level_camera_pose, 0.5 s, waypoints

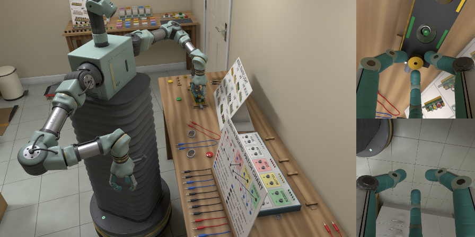R -254 908 801, -2 100 -1, -9 -1 -100, 35, tips 0 -25 147, 22 13 147, -22 13 147. L 99 942 1553, 0 100 -1, 53 1 85, 32, tips 0 24 147, 21 -12 146, -21 -12 147. Base. Camera 1016, -2 58 81, 100 4 0
R436727450498600499491499400035t500500500i500500500m500500500 L525736638500600499553501585032t500500500i500500500m500500500 B500500500

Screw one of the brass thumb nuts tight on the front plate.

L525736638501600500435500576032t500500501m501500500
